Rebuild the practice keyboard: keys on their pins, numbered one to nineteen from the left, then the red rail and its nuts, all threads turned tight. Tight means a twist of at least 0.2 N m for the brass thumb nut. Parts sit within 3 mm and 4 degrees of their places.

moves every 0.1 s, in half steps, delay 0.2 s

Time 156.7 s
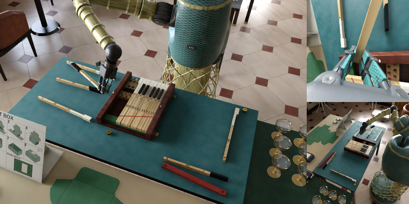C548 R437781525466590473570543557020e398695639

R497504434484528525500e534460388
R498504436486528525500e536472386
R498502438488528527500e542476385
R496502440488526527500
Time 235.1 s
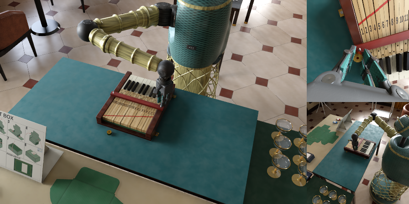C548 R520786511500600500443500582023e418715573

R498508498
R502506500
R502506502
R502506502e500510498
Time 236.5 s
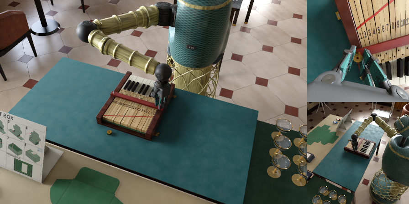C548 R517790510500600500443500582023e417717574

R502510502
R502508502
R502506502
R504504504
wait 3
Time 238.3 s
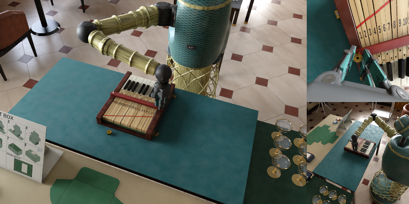C548 R518791510500600500443500582023e417718573

hold
R500504500
R500506500
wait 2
R500506500500542500500e502506498
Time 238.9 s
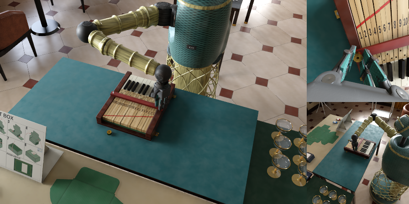C548 R518792510500600500443500582023e417718573

R500506500500584500500e502504498
R500506498500600502500e500502498
R500506498500600502500
R500506498498600502500e500498500
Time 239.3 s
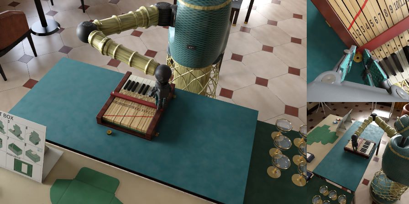C548 R517792510500600500480500598023e417718573

R500506498498602502500e500500500
R500506498498602500500e500502500
R500506498498602500500e500500500
R500506498498602502500e502496498
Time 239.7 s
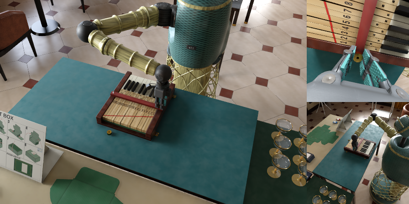C548 R518792510500600500552500586023e418717573

R500506498500602502500e502496498
R500506498498600500500e500502500
R500506498498600502500
R498506498498602502500e502496498
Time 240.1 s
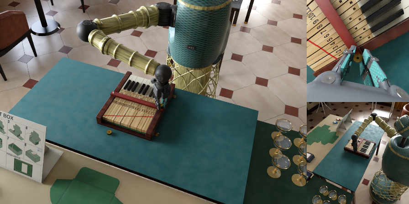C548 R518792510500600500598500518023e418716573

R498506498500604500500e502498500
R498506498500602500500e500502500
R498504498498602502500
R498504498498602502500e502498498
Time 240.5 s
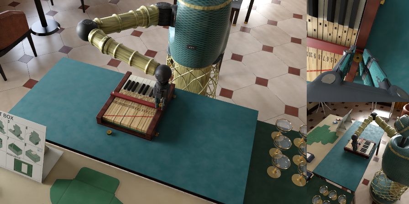C548 R518792510501600500588500453023e418715573

R498504498500600502500
R498504498500602502500e502496498
R498504498498602502500e500502500
R498504498498594502511
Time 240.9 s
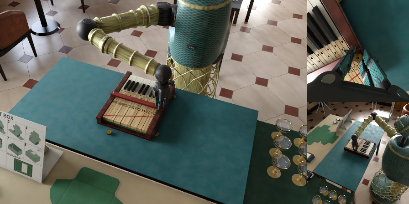C548 R518792510500600500523500403023e418713573

R498504498498560500500
R498504500500522500500
hold
R500498500500494500500
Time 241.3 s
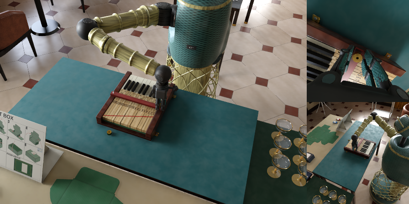C548 R517793510500600500478500403034e418713573

R502498498500456500500e498508500
R502500500500418500500
R500502500500400500500e500504500
R500500500500396500500e500506500
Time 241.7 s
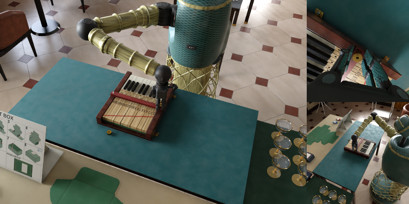C548 R518793510500600500509500400034e418713573

R500500500502396500500e498510500
R500498500502396500500e500508498
R502500500502396500500e500504498
R502500500502396500500e500504498
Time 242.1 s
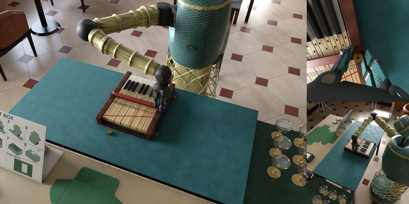C548 R517792510500600500576500436034e418715573

R502500500502396498500e498510500
R500500500500398498500
R500500500500398500500e500502500
R502500500500396500500e500504500
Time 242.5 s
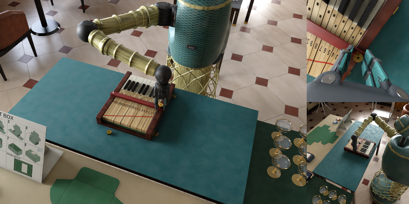C548 R517793510500600501600500498034e418716573

R502500500502398500500e498508500
R500498500502398500500
R500500500502396500500e498506500
R502500500500396500500
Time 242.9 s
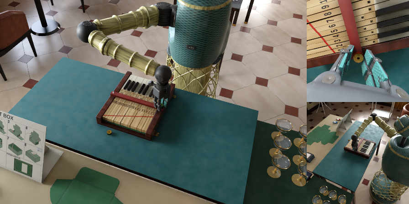C548 R517792510500600500565500576034e418717573

R500500500500396498500e500504502
R500498500502398500500e496510502
R500500502502398500500
R502500500500396500500e500500500
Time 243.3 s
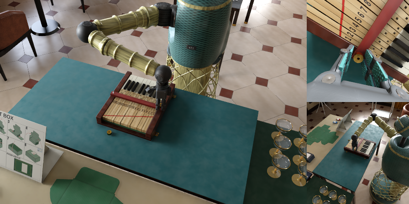C548 R517792510500600500493500600034e417718573

R502500500500396498500e498508502
R502500500502398498500
R500500500502398500500e498504500
R502500500500396500500
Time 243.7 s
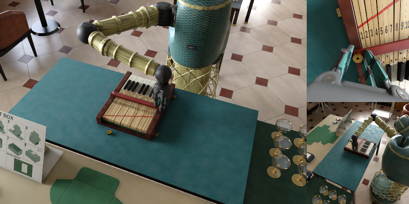C548 R517793510500600500425500566034e417719573

R500500500500396500500e498506502
R500498500500396500500
R500500500502398500500e500502500
R502500500502398500500e498510500
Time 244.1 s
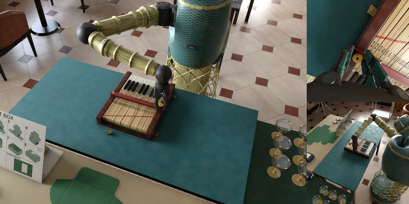C548 R517793510500600500400500503034e417719573

R502500500502398498500
R500500500502422498500e500504500
R500500500500466500500
hold
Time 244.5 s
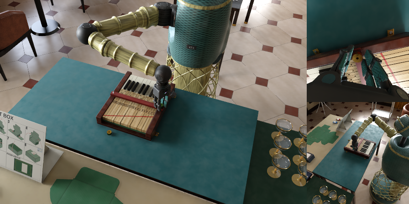C548 R517793510500600500428500431034e417720573

R502500500500500500481
hold
hold
hold
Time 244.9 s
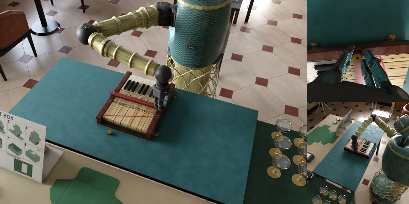C548 R518793510500600500430500428023e417721573

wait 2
R498498498500544502504
R498498498498586502500e498494502
R498498498498604502500e498502502
R500498498498606502500
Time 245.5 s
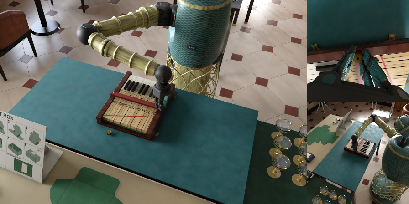C548 R518793510500600500416500445022e417720573

R500498498498604502500e500496500
R500498498498604502500
R500498498498604502500e502494498
R500498498498604502500e502496498
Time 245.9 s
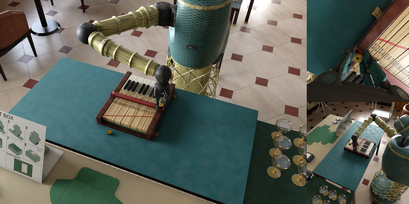C548 R518793510500600500400500510022e417720573

R500498498500604502500e502494498
R500498498500604502500e502494498
R500498498498604502500e500494500
R500498498498604502500e500494500
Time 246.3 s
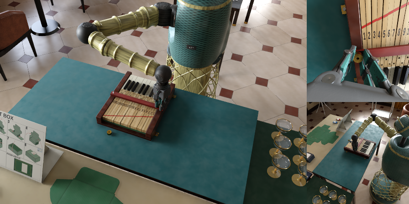C548 R518793510500600500436500577022e417719573

R500498498500606502500e500496498
R500498498500606502500
R500498498500606502500e502490498
R500498498500606502500e500496500
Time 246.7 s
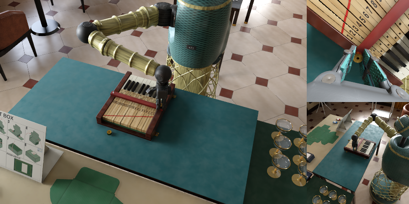C548 R518793510500600500509500600022e417718573

R498498498500604502500e500498500
R498498498498604502500e500498500
R500498498498604502500
R500498498498604502500e500492500
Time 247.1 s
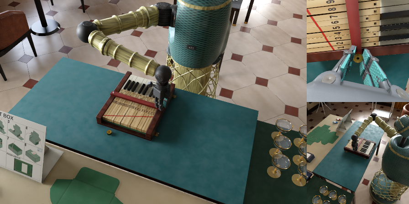C548 R518793510501600501582499557022e417717573

R500498498498604502500
R498498498500606502500e500496500
R498498498500606502500
R498498498498604502500e502494500
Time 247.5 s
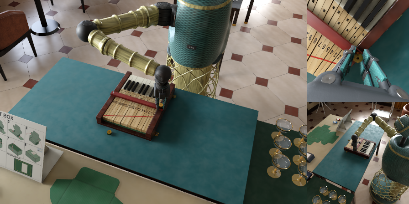C548 R518793510501600500600499492022e418716573

R498498498500604502500e502496498
R498498498500606502500e502494498
R498498498500604502500e504488498
R498498498498604502500e502492500
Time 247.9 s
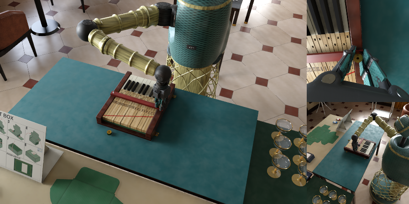C548 R518793510501600500565499424022e418715574

R498498498500604502512e502496498
R498498498500576502500
R500498500500536502500
hold
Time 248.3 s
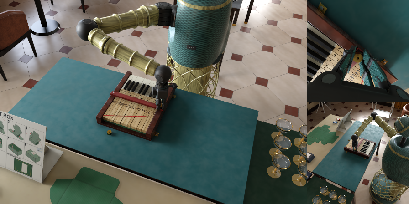C548 R518793510501600500493500400025e418714573

hold
R500500500500472500500e500504500
R500500500500432500500e498504502
R500500500500406500500e500504500
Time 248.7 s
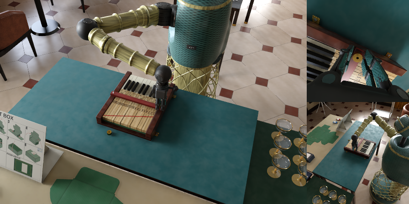C548 R518793510500600500478500403035e418713573

R500498500502398500500e498508500
R500500500502396500500
R502500500502396498500e498508500
R502500500502396498500
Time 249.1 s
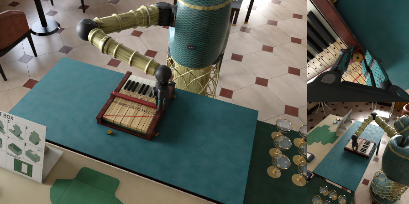C548 R517792510500600500539500408035e418714573

R500500500500396500500e500506500
R500500500500398500500e500506500
R502500500502398500500e500506498
R502498500502396500500e500504498
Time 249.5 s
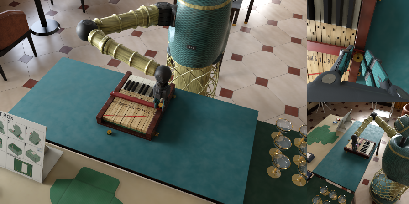C548 R517793510500600500593500463035e418715573

R502500500500398500500e498504502
R500500500500398498500e498508502
R500498500502396500500e498506500
R500500500502396500500
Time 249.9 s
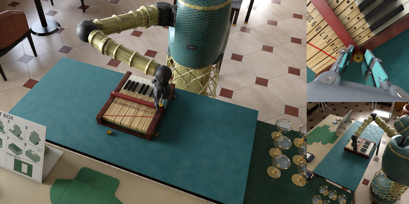C548 R518793510500600500592500538035e418716573

R502502500502396500500e498506500
R502498500500396500500
R500500500500398498500e498508502
R500500500502398498500
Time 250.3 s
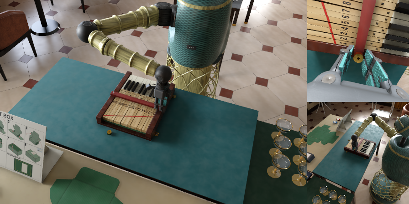C548 R518793510500600500538500592035e418717573

R500500500502398500500e500504500
R502498500500398500500e500506500
R502500500500398500500e500506500
R500500500500396500500e500502500
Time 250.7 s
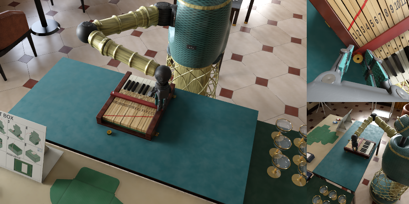C548 R517793510500600500454500589035e417719573

R500500500502396500500e498508500
R500498500502398498500
R502500500502398498500e498502502
R502500500500396500500e500504500
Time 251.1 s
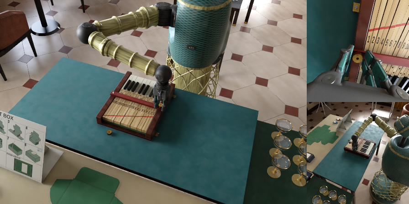C548 R517792510500600500405500530035e417719573

R502500500500398500500e500504500
R500498500502398500500e496504502
R500500500502410500500
R500500500500448500500
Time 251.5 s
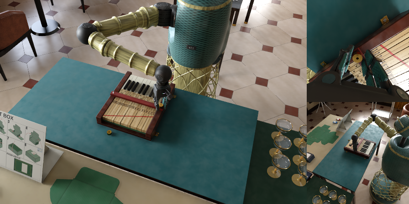C548 R518793510500600500407500463035e417720573

R502502500500484500500
hold
R500500500500500500481
hold
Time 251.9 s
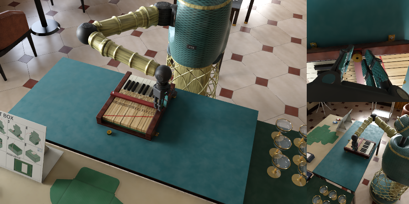C548 R518793510500600500430500428035e417720573

hold
hold
R500498498
hold
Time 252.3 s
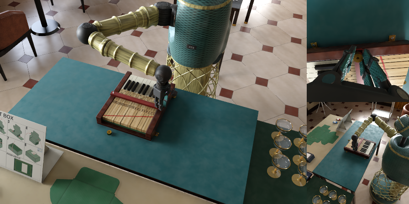C548 R518793510500600500430500428023e417720573

hold
R500498498500544500500e498504502
R500498498498588500500e498506502
R500498498498602502500
R500498498498604502500e500494500
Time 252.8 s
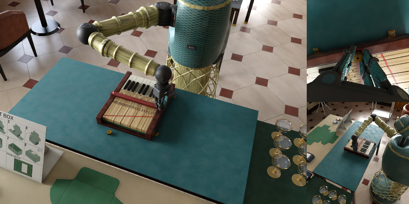C548 R518793510500600500411500454023e417721573

R500498498498604502500
R498498498498604502500e500498500
R498498498498604502500
R498498498498606502500e500498500
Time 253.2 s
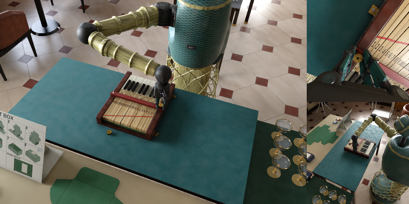C548 R518793510500600500404500529023e417720573

R500498498498604502500
R500498498498604502500e502496498
R500498498498604502500
R500498498500604502500e502496498
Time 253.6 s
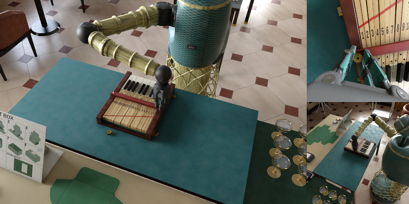C548 R518793510500600500444500583023e417719573

R500498498500604502500
R498498498498604502500e500498500
R498498498498604502500
R498498498498604502500e500498500
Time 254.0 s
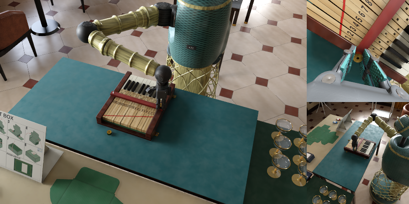C548 R518793510500600500528500596023e417718573

R500498498498604502500
R500498498498606502500e500496500
R500498498498606502500
R498498498498604500500e500496502
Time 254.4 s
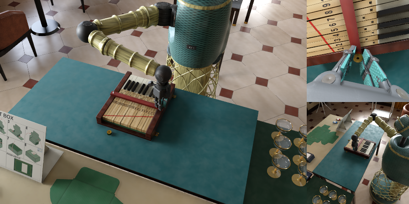C548 R518793510500600500582500557023e418717573

R498498498498604502500e498500502
R498498498498604502500
R498498498498604502500e502490500
R500498498498604502500e500496500
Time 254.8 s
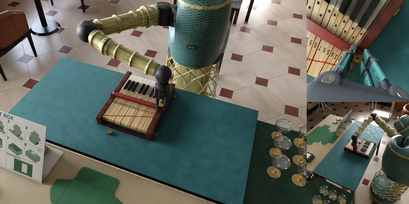C548 R518793510501600500596499473023e418716573

R498498498498604502500
R498498498500604502500e500494500
R498498498500604502500
R498498498498604502500e502490500
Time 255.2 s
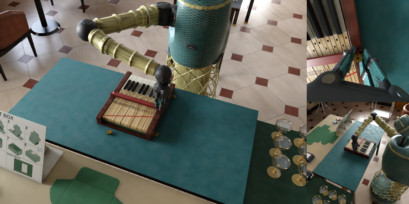C548 R518793510500600500549500413023e418715573

R498498498498604502511e502492500
R498498498500578502500
R500500500500536500500
hold
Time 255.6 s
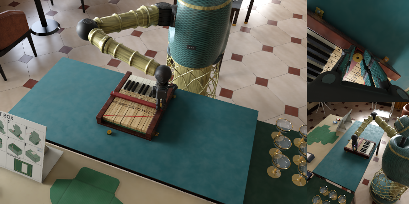C548 R517793510500600500486500401033e418714573

hold
R500498500500472500500e498510500
R500498500500430500500
R500500500500404500500e500504500
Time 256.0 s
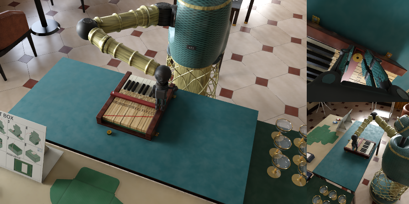C548 R517793510500600500480500402034e418713573

R502500500500396500500e502506498
R502500500502396500500e500508498
R500500500502396500500e498506500
R500500500502396500500e498508500
